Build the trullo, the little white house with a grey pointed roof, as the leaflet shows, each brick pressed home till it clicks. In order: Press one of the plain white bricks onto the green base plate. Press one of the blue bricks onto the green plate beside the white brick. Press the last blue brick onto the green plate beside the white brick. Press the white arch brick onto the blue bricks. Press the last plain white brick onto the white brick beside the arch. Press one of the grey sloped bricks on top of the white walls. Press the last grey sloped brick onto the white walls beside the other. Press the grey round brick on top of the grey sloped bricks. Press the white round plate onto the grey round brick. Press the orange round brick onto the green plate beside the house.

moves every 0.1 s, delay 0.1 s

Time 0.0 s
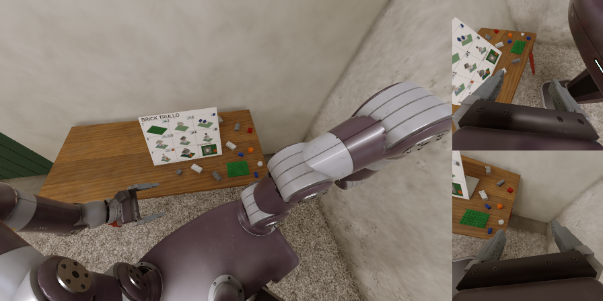C557 R585649340495565576585463537094e566547288 L443650290565564541531528409094e418547253

hold
B498497500
B492491500
B484481500
R503501499 B476472500
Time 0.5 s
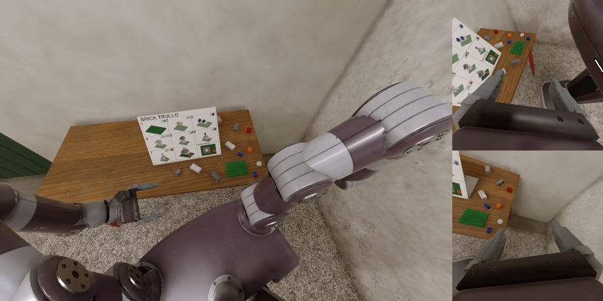C557 R586649340495565576585463537094e566547288 L444650290565564541531527409094e419547253

B470464500
L503500499 B465458500
B461453500
B459450500
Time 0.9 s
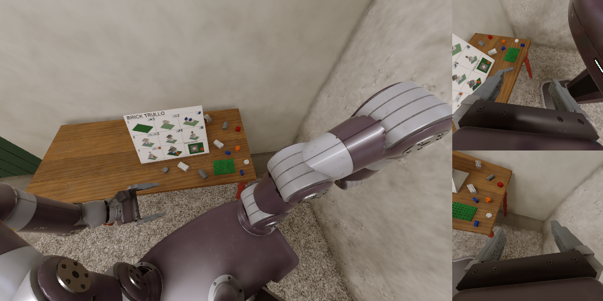C557 R585649340495565576585463537094e563547289 L443650290565564541531528409094e415547253

B459450500
B460451500
B462455500
B466459500
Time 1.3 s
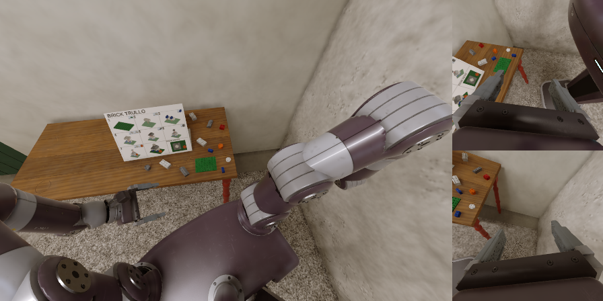C557 R585649340495565576585463537094e562547289 L443650290565564541531528409094e415547253

B472466500
B479474500
B486484500
B493493500
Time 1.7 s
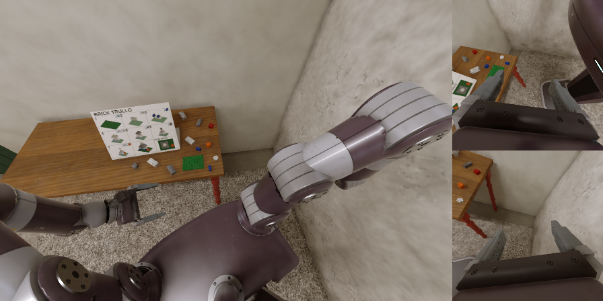C557 R585650340494565576585464537094e563547289 L443649290564564541531528409094e416547253

hold
hold
hold
hold
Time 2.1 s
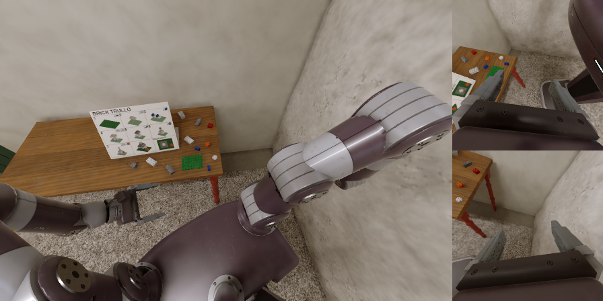C557 R585649340495565576585463537094e566547288 L443650290565564541531528409094e419547253

hold
hold
hold
R500502500 L500502500
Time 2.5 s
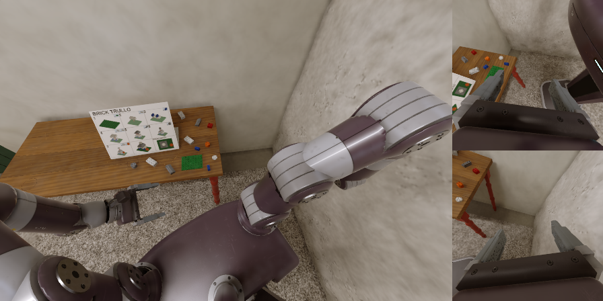C557 R585649340495565576585463537094e565547288 L443650290565564541531528409094e418547253

R500506500e500506500 L500506500e500506500
R500513500e499513500 L500513500e500513499
R499520500e500519500 L499520500e500519500
R499525500e503523501 L499525500e497524502
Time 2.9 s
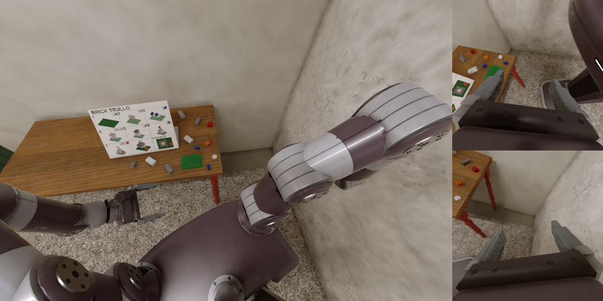C557 R585650340495565576585463537094e566546288 L443650290565564541531528409094e418546253

R500526500e503524501 L500526500e497525503
R500524500e502523500 L500525500e498524501
R500522499e500522500 L500522500e500522500
R499522499e500521500 L499521500e500521499
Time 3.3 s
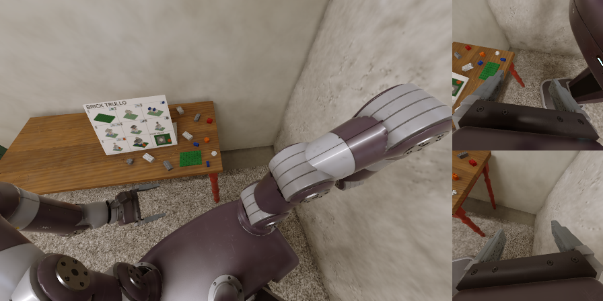C557 R585651340495565576585463537094e567547289 L443651290565564541531528409094e417547254

R499521500e499521500 L499521499e501521499
R500520500e498521500 L500521500e501521499
R500521500e499521499 L500521500e501521500
R500522500e500522500 L500522500e500522500
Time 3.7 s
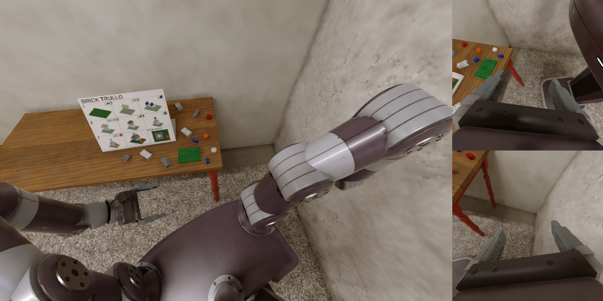C557 R585651340495565576585463537094e567547289 L443651290565564541531528409094e417547254

R500520500e498520499 L500520500e502520498
R500514499e495516498 L500515500e504516496
R499506499e496508499 Le503508497
L499502499
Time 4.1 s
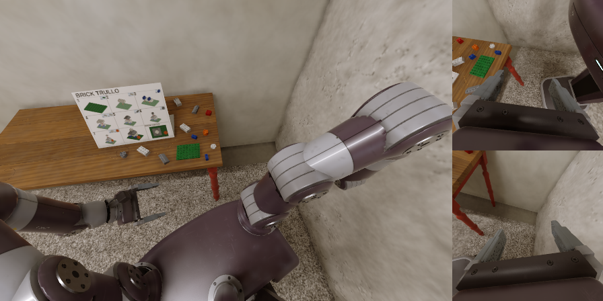C557 R585649340495565576585463537094e566547288 L443650290565564541531528409094e418546253

R500501500
hold
hold
R491501504500499501460
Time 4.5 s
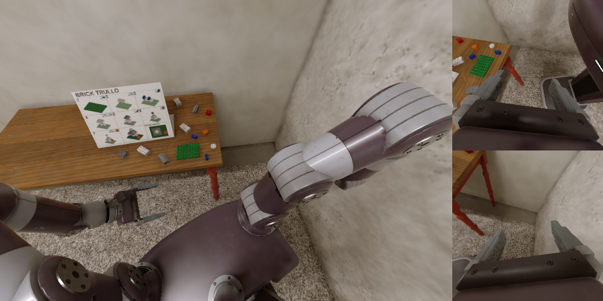C557 R585650340495565576585463537094e566547288 L443650290565564541531528409094e418547253

R481502509500498501460
R469503515499497502460
R461504519499496503500
R455505522499495504500
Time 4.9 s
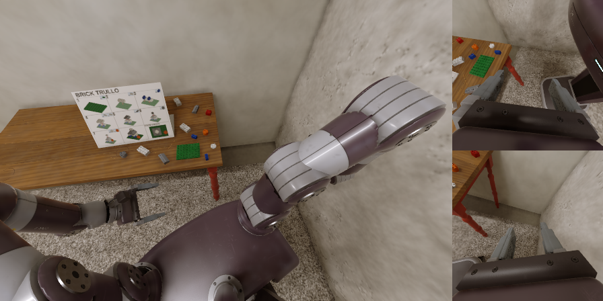C557 R576650345491565575585466540052e563547291 L443650290565564541531528409094e418547253

R452505523499495504500
R451505523499495504500
R451505523500495503500
R451505523500495504500
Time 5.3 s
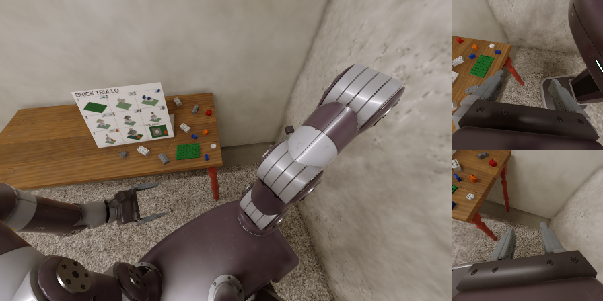C557 R555652355482566573583471547052e555547300 L443650290565564541531528409094e418547253

R452505523499494504500
R452506523499494504500
R452506523499495504500
R451506523499495504500
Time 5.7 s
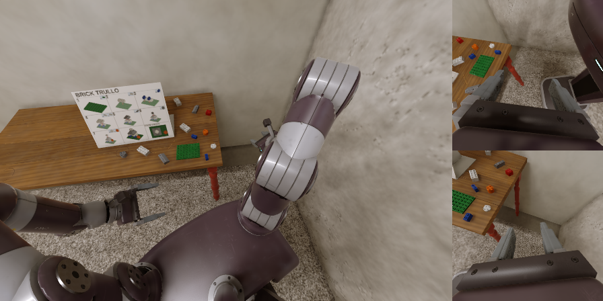C557 R535655365473566570581476554052e545549310 L443650290565564541531528409094e418547253

R451507523499495504500
R452508523499495504500
R452507523499495504500
R452508523499495504500
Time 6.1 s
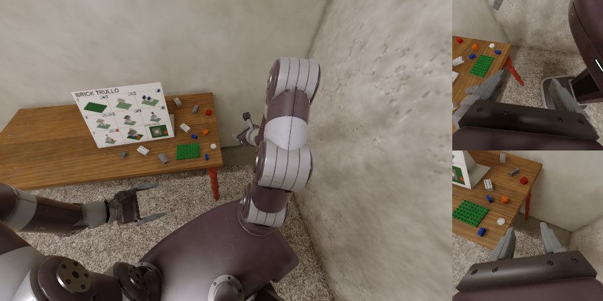C557 R514658375465566566578481560052e534552319 L443650290565564541531528409094e418547253

R452508523499495504500
R453509522499494504500
R453510522498494504500
R453510523498495504500
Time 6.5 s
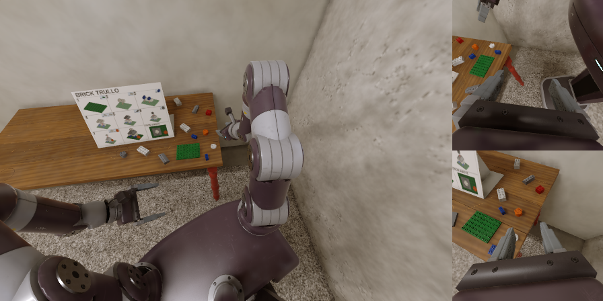C557 R494662384457566562574487566052e523558326 L443650290565564541531528409094e418547253

R453511523499495503500
R453512522499495503500
R453512522498495504500
R453511522498495504500
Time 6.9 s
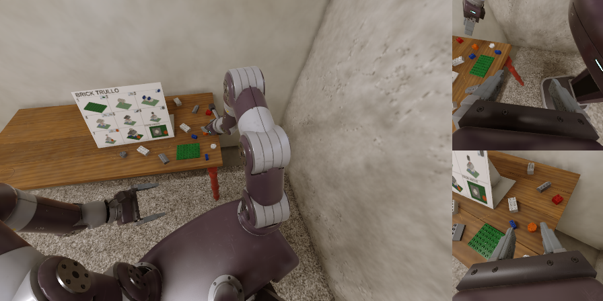C557 R474667394450566556570492571052e512565333 L443650290565564541531528409094e418547253

R454512522498495503500
R455512522498496503500
R456512522499496503500
R460512521499497503500
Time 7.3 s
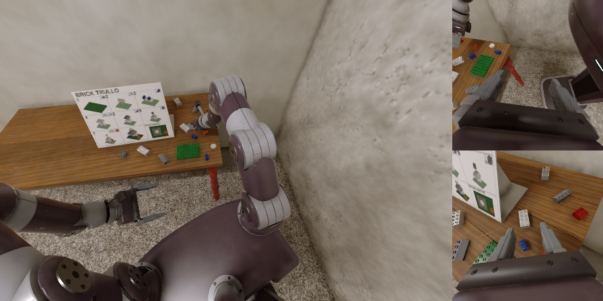C557 R454673404444565551565498576052e502575339 L443650290565564541531528409094e418547253

R466512520499497502500
R474511517
R483509513
R491505507
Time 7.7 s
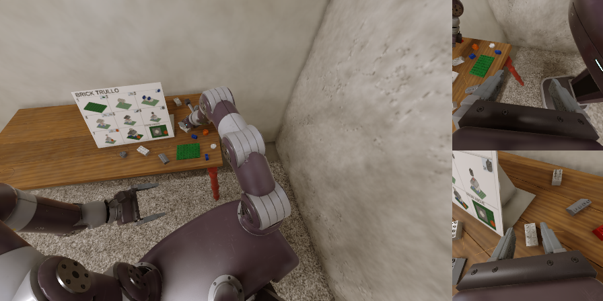C557 R440678411441565548563500578052e495587343 L443650290565564541531528409094e419547253

hold
hold
hold
hold
hold
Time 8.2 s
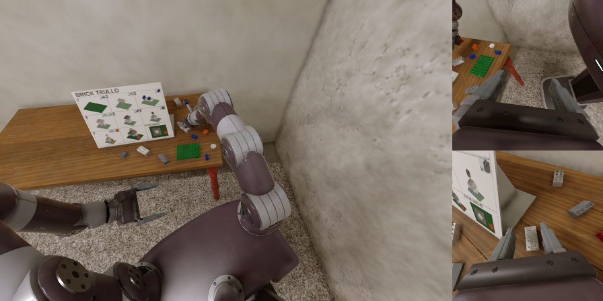C557 R439679413441565548563500578052e494590344 L443650290565564541531528409094e418547253

hold
R499507502
R497516504500501501500
R496523504
R497525504500501500500
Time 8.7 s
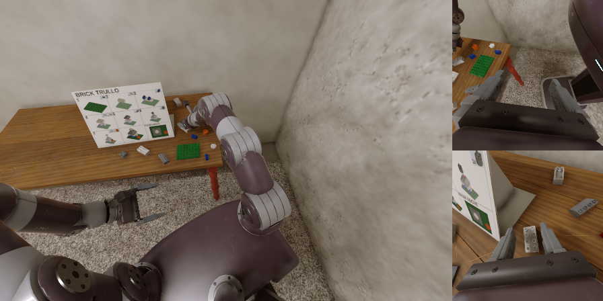C557 R438683414440564548563500577052e493593344 L443650290565564541531528409094e418547253

R499522502
R500516500
R500509500
hold
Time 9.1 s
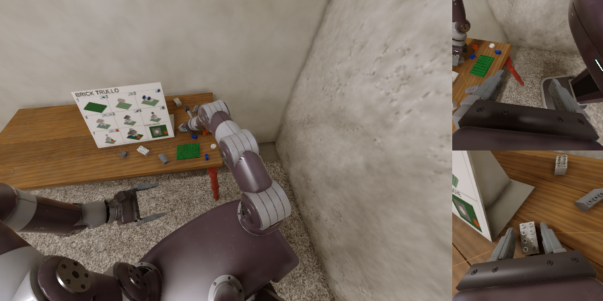C557 R437692415441564549564500577052e492602346 L443650290565564541531528409094e418547253

R501500499
hold
R501500499500500500460
R500500500500500500460
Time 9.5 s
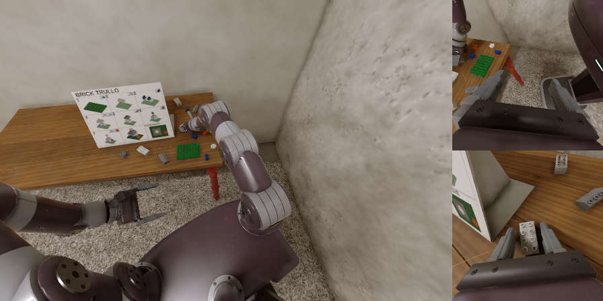C557 R437692415441564549564500577052e492603346 L443650290565564541531528409094e418547253

R500500500500500500460
R500500499500500500490
R501498499500500500490
R501490499500500500490
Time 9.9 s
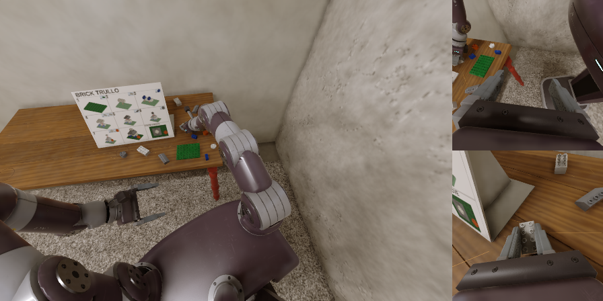C557 R437692415441564549564500577030e492603346 L443650290565564541531528409094e418547253

R501481497500499500500
R501474489500494500500
R501474480500488500500
R502481473499484500500
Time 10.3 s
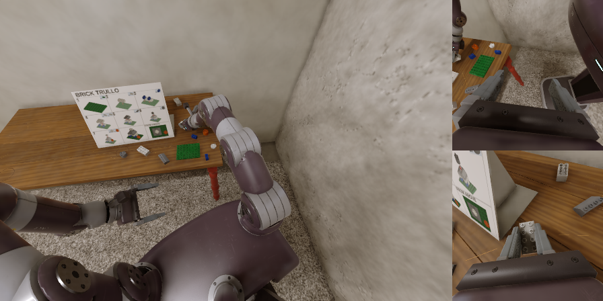C557 R437684412438564546559500580030e493596345 L443650290565564541531528409094e418547253

R503489469499482500500
R503494468500481500500
R503496467500480501500
R503498467500480501500
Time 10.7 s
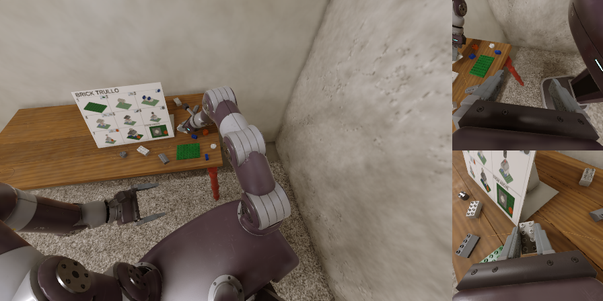C557 R438679400429564528537500593030e497587344 L443650290565564541531528409094e418547253

R504500467499480500500
R505502467499480500500
R505503467500481500500
R504506468500481500500
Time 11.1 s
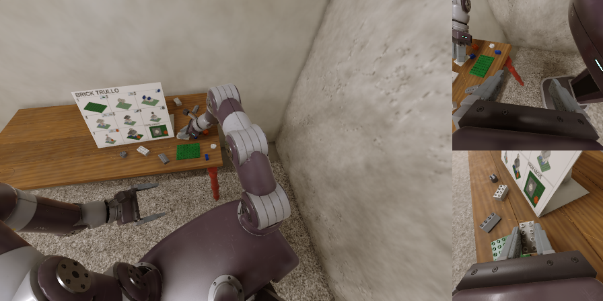C557 R440679386424564507509500600030e499585345 L443650290565564541531528409094e418547253

R504509471500482500500
R503514479500487500500
R502517488500493500500
R501511494500497500500
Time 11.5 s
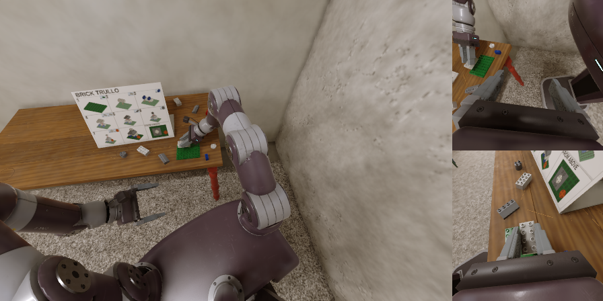C557 R441684376424564491488500599030e500588346 L443650290565564541531528409094e418547253

R501504498
hold
hold
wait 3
R500504499
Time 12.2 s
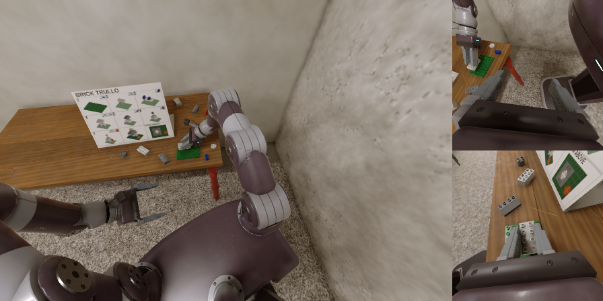C557 R442686375424564489486500599030e500590346 L443650290565564541531528409094e418547253

R499508500500501500500
R499508500
R500506500
R501505499
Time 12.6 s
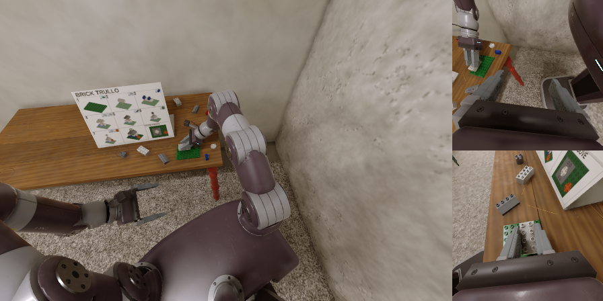C557 R441688375424564490487500599030e499592347 L443650290565564541531528409094e418547253

R501504499
R500502500498500500500
R500501500496500500500
R501501499498500502500
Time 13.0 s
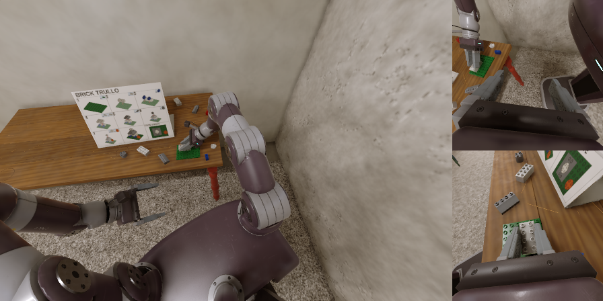C557 R441690375424564489487502599030e499594347 L443650290565564541531528409094e418547253

R501501499503500504500
R501502499505500502500
R500503498505500497500
R499504498502500494500
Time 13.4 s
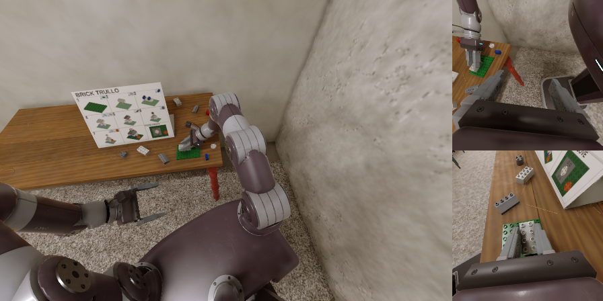C557 R441690375422562491487498599030e500595348 L443650290565564541531528409094e418547253

R499505499498500494500
R500507499497500498500
R501509499499500501500
R501511499
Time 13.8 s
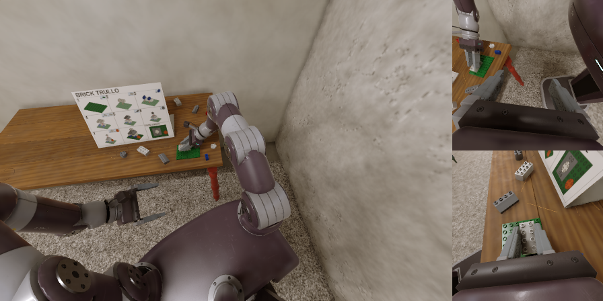C557 R441690376425565490487500599030e498594347 L443650290565564541531528409094e418547253

R500511499
R500511499
R500511499500500499500
R500509499
R500506499
